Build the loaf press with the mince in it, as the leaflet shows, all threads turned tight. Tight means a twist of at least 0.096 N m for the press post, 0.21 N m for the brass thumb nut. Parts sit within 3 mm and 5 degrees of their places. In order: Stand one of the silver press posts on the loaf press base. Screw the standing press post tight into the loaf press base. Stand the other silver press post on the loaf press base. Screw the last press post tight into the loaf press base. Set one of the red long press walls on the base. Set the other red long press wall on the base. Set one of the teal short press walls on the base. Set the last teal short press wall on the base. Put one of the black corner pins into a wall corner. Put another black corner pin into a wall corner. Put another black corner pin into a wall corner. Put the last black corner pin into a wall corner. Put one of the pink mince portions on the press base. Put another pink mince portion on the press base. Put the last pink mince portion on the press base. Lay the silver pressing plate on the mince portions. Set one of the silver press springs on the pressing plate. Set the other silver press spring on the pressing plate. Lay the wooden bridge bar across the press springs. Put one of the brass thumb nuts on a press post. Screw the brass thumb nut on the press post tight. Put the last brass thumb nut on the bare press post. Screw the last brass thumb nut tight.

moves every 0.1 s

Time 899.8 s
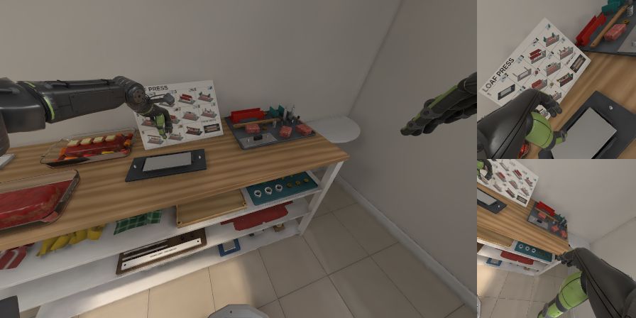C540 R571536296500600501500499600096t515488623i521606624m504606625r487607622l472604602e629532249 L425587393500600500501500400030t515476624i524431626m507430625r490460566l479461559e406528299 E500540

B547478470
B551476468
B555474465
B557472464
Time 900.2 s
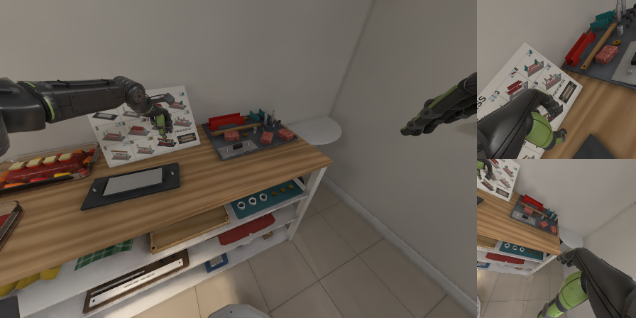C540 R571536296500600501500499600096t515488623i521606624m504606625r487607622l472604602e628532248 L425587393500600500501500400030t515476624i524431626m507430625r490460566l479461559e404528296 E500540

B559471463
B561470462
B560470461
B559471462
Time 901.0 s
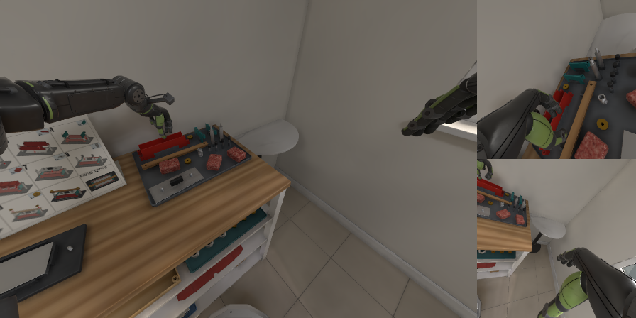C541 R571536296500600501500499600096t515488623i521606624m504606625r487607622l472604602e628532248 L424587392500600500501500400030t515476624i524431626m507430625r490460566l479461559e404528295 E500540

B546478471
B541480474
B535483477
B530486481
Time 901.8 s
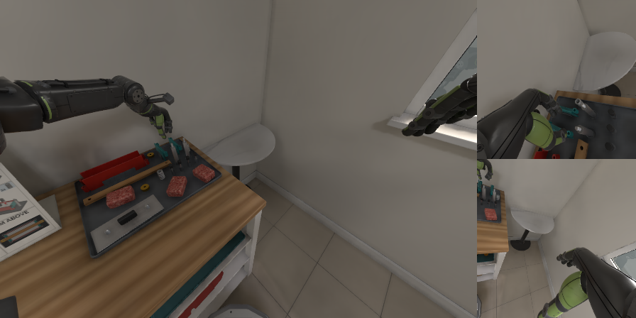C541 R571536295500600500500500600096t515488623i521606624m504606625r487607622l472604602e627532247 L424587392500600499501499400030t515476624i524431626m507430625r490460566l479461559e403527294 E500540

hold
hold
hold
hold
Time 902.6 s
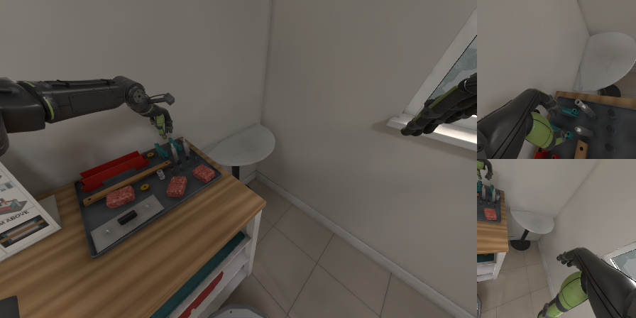C541 R571536296500600500500500600096t515488623i521606624m504606625r487607622l472604602e628532248 L425587392500600500501500400030t515476624i524431626m507430625r490460566l479461559e404528296 E500540

hold
E503500
E519499
E547498
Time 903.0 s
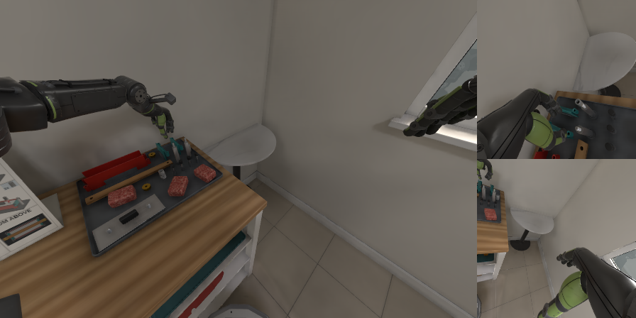C541 R572536295500600501502499600096t515488623i521606624m504606625r487607622l472604602e628532246 L428587394500600500499500400030t515476624i524431626m507430625r490460566l479461559e405528298 E501540

E581497
E612495
E635494
E649494
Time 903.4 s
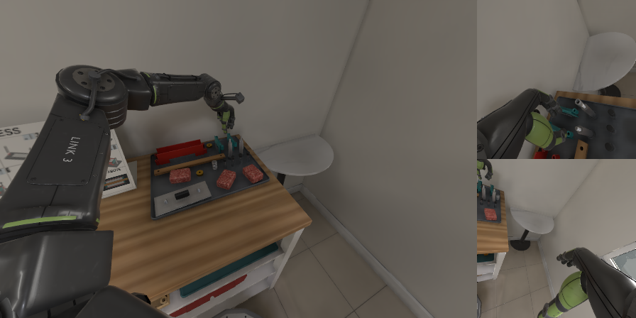C539 R592536259500600501542499591096t515488623i521606624m504606625r487607622l472604602e623533192 L500587409500600500458500409030t515476624i524431626m507430625r490460566l479461559e440528330 E525539

E650494
E640495
E619495
E589497
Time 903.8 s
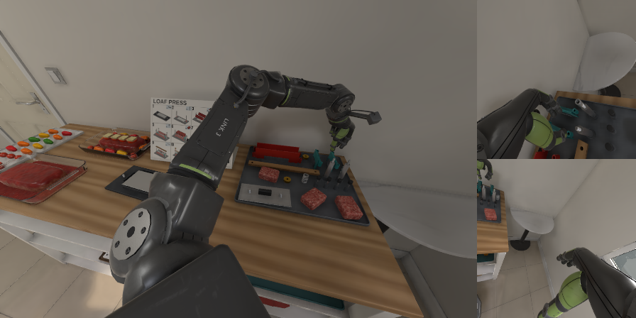C538 R593537206500600500583499555096t515488623i521606624m504606625r487607622l472604602e584533132 L593587382500600500417500445030t515476624i524431626m507430625r490460566l479461559e501529346 E557538

E553498
hold
hold
hold
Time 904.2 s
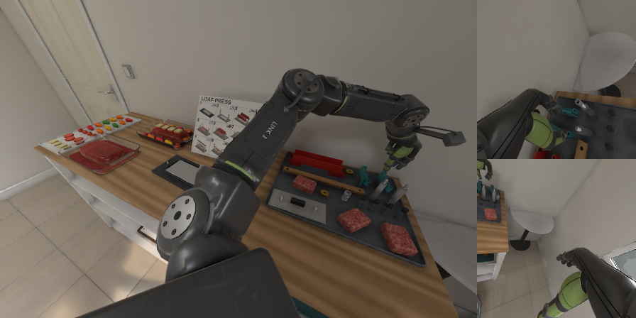C538 R585537184500600500594499534096t515488623i521606624m504606625r487607622l472604602e558533115 L627588355500600500406500466030t515476624i524431626m507430625r490460566l479461559e529529342 E571537

hold
hold
hold
L499492500
L499484500
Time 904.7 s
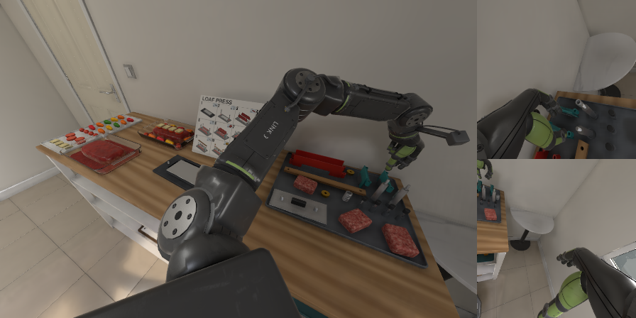C538 R585537184500600500594499533096t515488623i521606624m504606625r487607622l472604602e558533115 L628586354500600500406500467030t515476624i524431626m507430625r490460566l479461559e529529342 E571537

L499480500e499499500
L499482500e499501501
L498490500
L499496500
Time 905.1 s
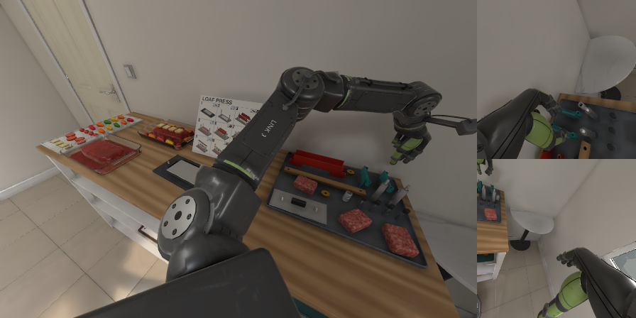C538 R585537184501600500594499533096t515488623i521606624m504606625r487607622l472604602e558533115 L628580354500600500406500467030t515476624i524431626m507430625r490460566l479461559e529528342 E571537

hold
hold
L485498500500499500500
L470498501
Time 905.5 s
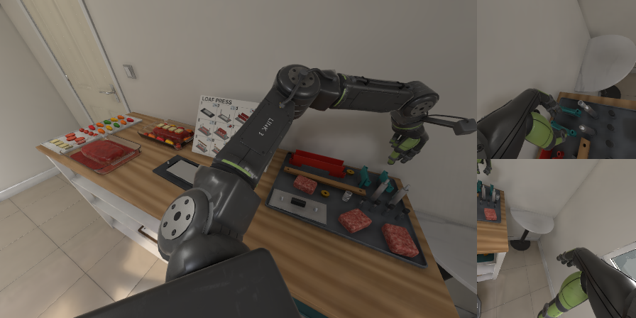C538 R584537184500600500594500533096t515488623i521606624m504606625r487607622l472604602e557533115 L624580354499600500406500466030t515476624i524431626m507430625r490460566l479461559e526527343 E571537

L455496503500498500500
L445496503500497500500
L440496503499496500500
L438497503499497500500
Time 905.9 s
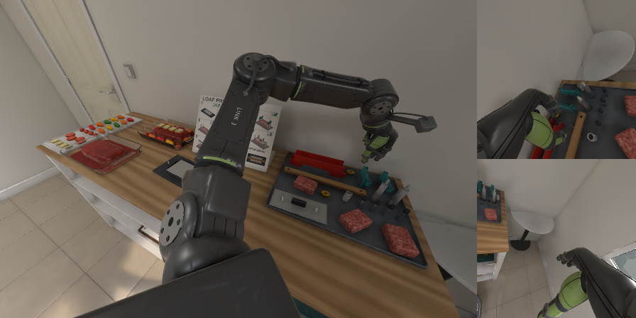C538 R585537184500600500594499533096t515488623i521606624m504606625r487607622l472604602e558533115 L601579355500600500408500462030t515476624i524431626m507430625r490460566l479461559e506522351 E571537

L437497503499497501500
L437497503500496501500
L438496503500496501500e441531514
L438496503500497501500
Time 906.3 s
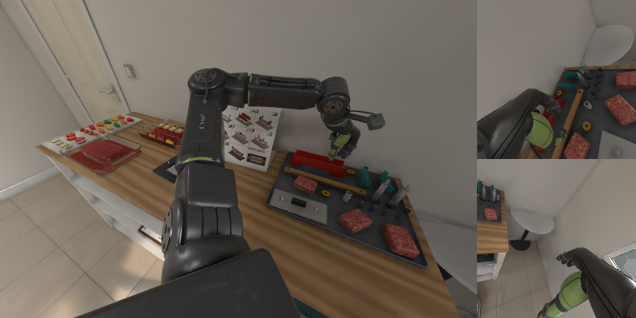C538 R585537184500600500594500533096t515488623i521606624m504606625r487607622l472604602e558533115 L578578356501600500409501457030t515476624i524431626m507430625r490460566l479461559e480530357 E571537

L438496503500497501500
L438497503499496501500
L440497502499496501500
L443498502500497502500e489580494
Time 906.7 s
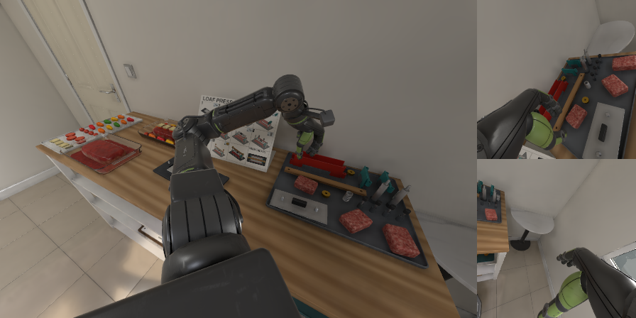C538 R585537184501600500594499533096t515488623i521606624m504606625r487607622l472604602e559533114 L549577357502600500412502453030t515476624i524431626m507430625r490460566l479461559e463562359 E571537

L453498502500498502500e495556491
L464498502500498502500
L480499501
L493499501
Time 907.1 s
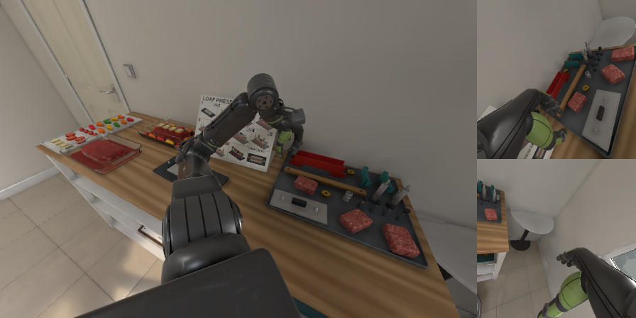C538 R585537184501600500594499533096t515488623i521606624m504606625r487607622l472604602e559533115 L536576357501600501413502451030t515476624i524431626m507430625r490460566l479461559e461581356 E571537

hold
hold
hold
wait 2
L501500499
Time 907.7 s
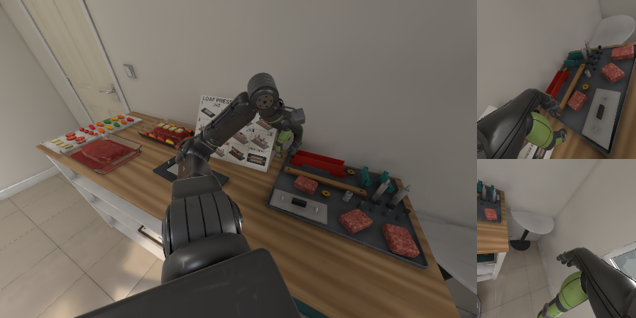C538 R585537184501600500594499533096t515488623i521606624m504606625r487607622l472604602e559533115 L536576358500600500413500451030t515476624i524431626m507430625r490460566l479461559e461580356 E571537

hold
L501499500
hold
hold
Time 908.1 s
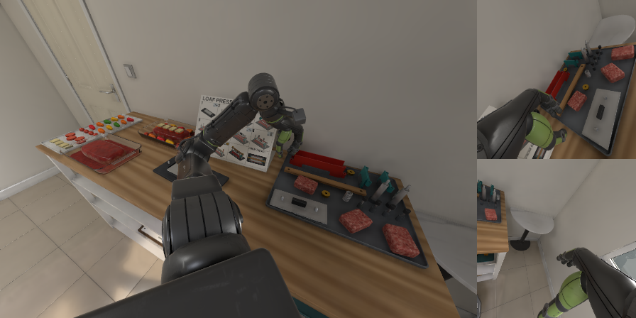C538 R585537184501600500594499533096t515488623i521606624m504606625r487607622l472604602e559533115 L536576358500600500413500451030t515476624i524431626m507430625r490460566l479461559e461580356 E571537

Le497496500
Le492491499
Le490489499
Le490488499
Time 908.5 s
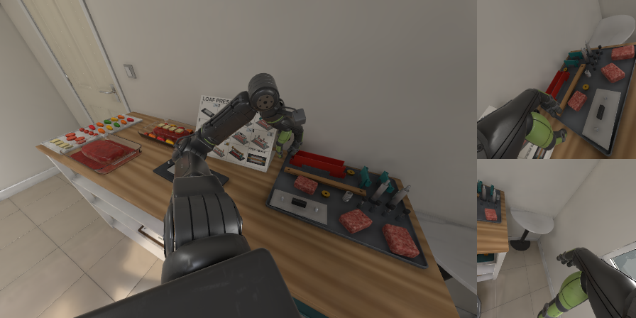C538 R585537184501600500594499533096t515488623i521606624m504606625r487607622l472604602e559533115 L536576358500600500413500451030t515476624i524431626m507430625r490460566l479461559e458577356 E571537

Le492490499
Le493490499
Le492489498
Le492490498
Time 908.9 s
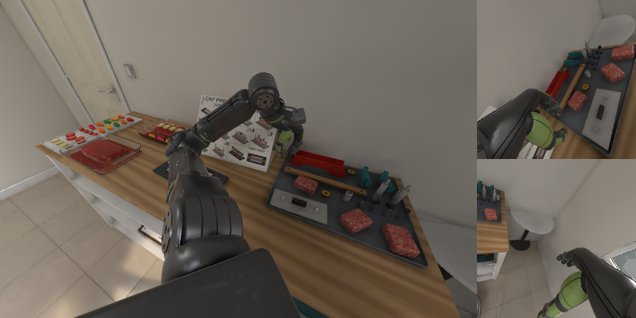C538 R585537184501600500594499533096t515488623i521606624m504606625r487607622l472604602e559533115 L536576358500600500413500451030t515476624i524431626m507430625r490460566l479461559e455573355 E571537

Le493490498
hold
Le496492499
L501500499e493489498
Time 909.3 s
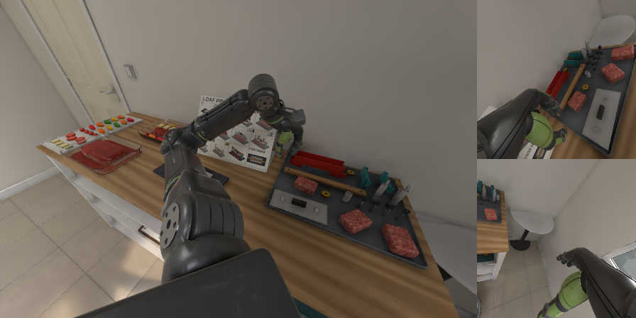C538 R585537184501600500594499533096t515488623i521606624m504606625r487607622l472604602e559533114 L536576358500600500413500451030t515476624i524431626m507430625r490460566l479461559e452569355 E571537

Le493489498
hold
L500500500e495494499
Le494490498
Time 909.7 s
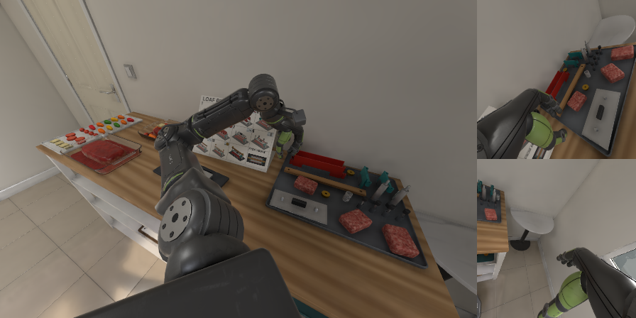C538 R585537184501600500594499533096t515488623i521606624m504606625r487607622l472604602e559534115 L537577357500600500413500451030t515476624i524431626m507430625r490460566l479461559e450566354 E571537

hold
hold
hold
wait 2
L501500499
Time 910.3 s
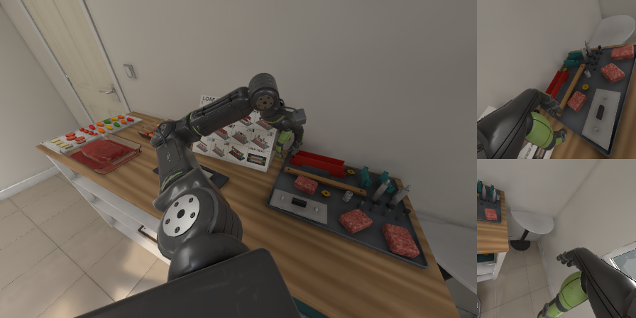C538 R585537184501600500594499533096t515488623i521606624m504606625r487607622l472604602e559533115 L537576357500600500413500451030t515476624i524431626m507430625r490460566l479461559e449564354 E571537

L503500498499501500500
L505500496499503500500
L508501494499504500500
L511502491499504499500
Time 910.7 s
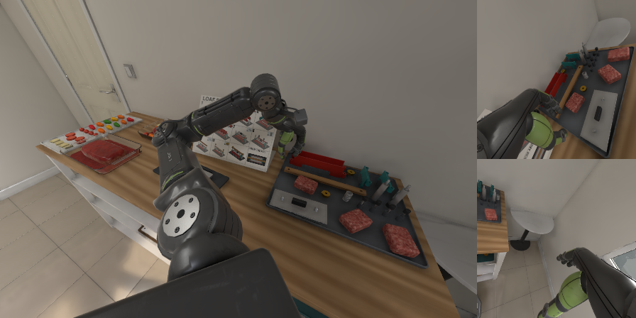C538 R585537184501600500594499533096t515488623i521606624m504606625r487607622l472604602e559533115 L538577356500600499411500454030t515476624i524431626m507430625r490460566l479461559e450563354 E571537

L514502488499505499500
Re500500500 L515501486498506499500e512500506
L517502485498507500500e514500506
L518501484499508500500e514496506
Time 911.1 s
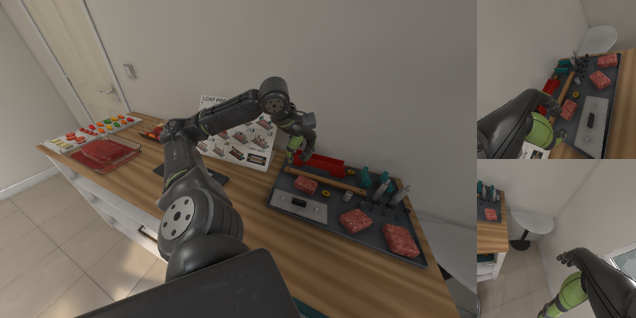C538 R585537184501600500594499533096t515488623i521606624m504606625r487607622l472604602e559533115 L545578350501600497408500462030t515476624i524431626m507430625r490460566l479461559e455563357 E571537

L518501482499509500500e514493505
L518501480499509500500e513492505
L517501480499509500500e514490505
L516501480500509500500
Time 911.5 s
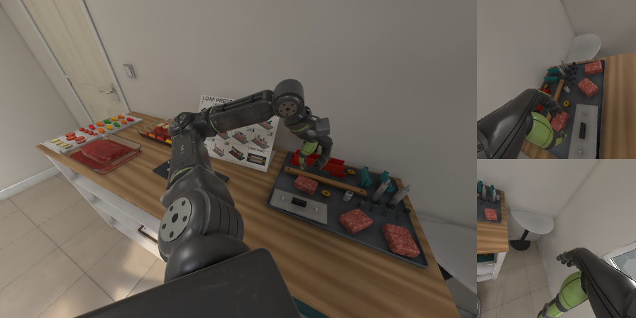C538 R585537184501600500594499533096t515488623i521606624m504606625r487607622l472604602e559533115 L552578342500600495403499474030t515476624i524431626m507430625r490460566l479461559e461559359 E571537

L514501481501508501500
Re500500500 L513501482501507501500e513482502
L511500485501506502500e509477501
L509500487502506502500e508473499
